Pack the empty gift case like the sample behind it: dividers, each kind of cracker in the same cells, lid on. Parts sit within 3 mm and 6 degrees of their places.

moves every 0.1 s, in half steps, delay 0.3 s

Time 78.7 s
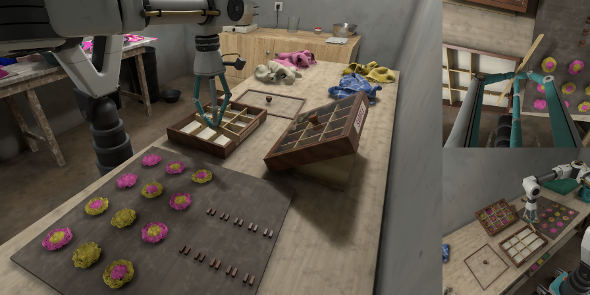C533 R496587418506600495427501432000t500492699i503504699m495504699e436507355

R483522560500478500500
R491536535
R495536517
R497526506500498500500
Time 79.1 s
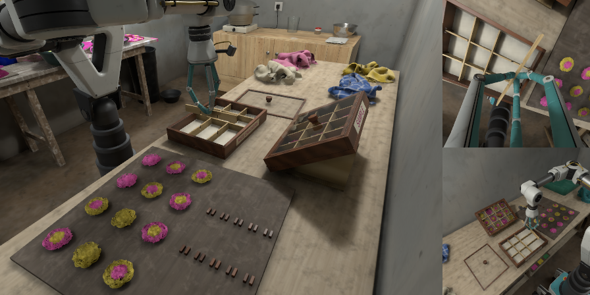C533 R491587435507600495444500417000t500492699i503504699m495504699e443506362

hold
R500502502
hold
hold
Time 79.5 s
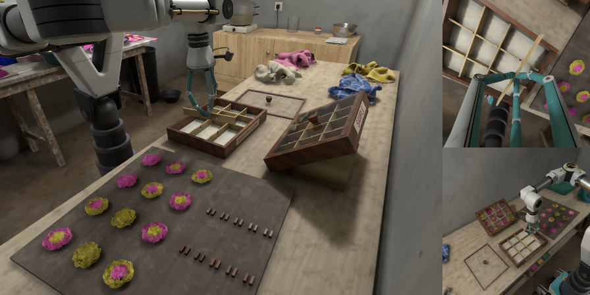C533 R490592438507600495447500415000t500492699i503504699m495504699e445509363

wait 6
R500500502
hold
hold
R500504502
R499508504500498500500
R497512504
R497514504
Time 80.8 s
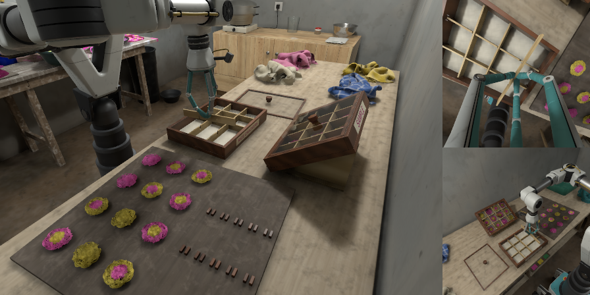C533 R491592438507600496447500415000t500492699i503504699m495504699e445509363

R497518504500498500500
R498522502
R497520504
R497516504502500502500
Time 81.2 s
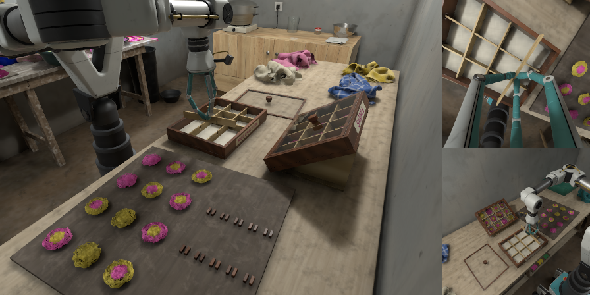C533 R490594438507600496448500415000t500492699i503504699m495504699e445510363

R500514502503500507500
R504512501506500511500
R504512499506500511500e499516496
R504512501505500509500
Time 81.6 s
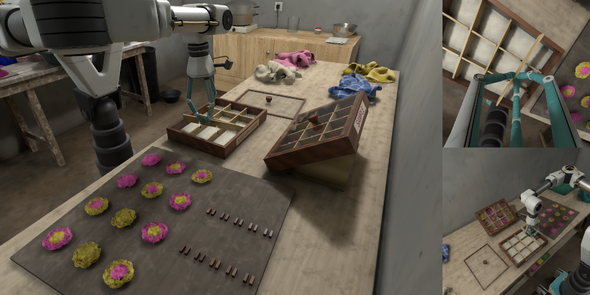C533 R490597438507600496448500414000t500492699i503504699m495504699e445512363

R502516500
R502522502502500502500
R502528502
R500528502
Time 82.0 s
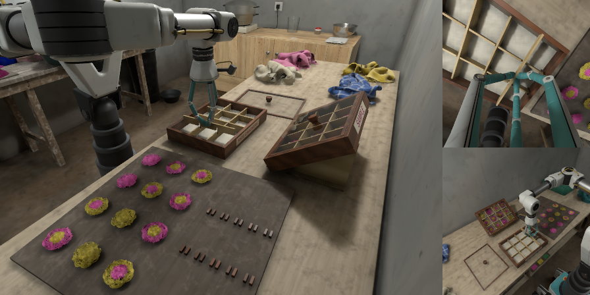C533 R490600438501600499448500414000t500492699i503504699m495504699e445515363

R500524502
R500516502
hold
hold
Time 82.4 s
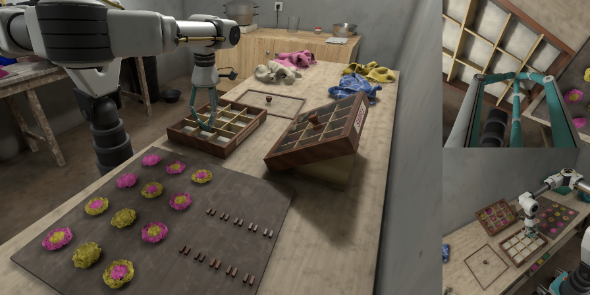C533 R491604438500600500448500414000t500492699i503504699m495504699e446517362

hold
Rt500514495i485490492m516490492
Rt500505499i495497498m506496498
Rt500499500i501500500m499500500
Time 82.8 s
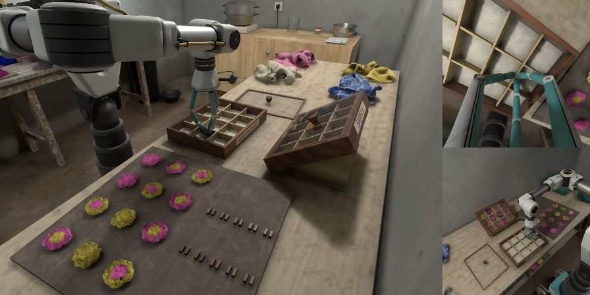C533 R491606438500600500448500414000t500492699i503504699m495504699e446518362

Rt500499500i501500500m499500500
Rt500498500i501500500m498501500
Rt500498500i502501500m498501500
Rt500495500i506503500m494503500
Rt500493500i509504500m493503500
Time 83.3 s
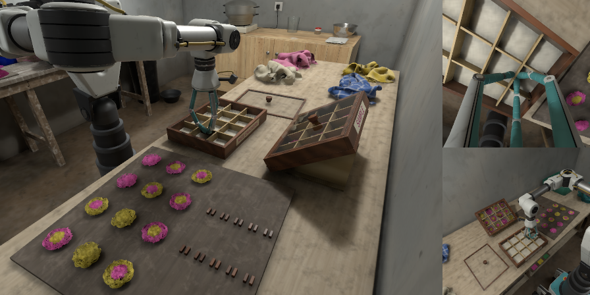C533 R491606438500600500448500414004t500490699i505505699m494505700e446518362

Rt500496500i507502500
Rt500499500
R497496504
R497484504
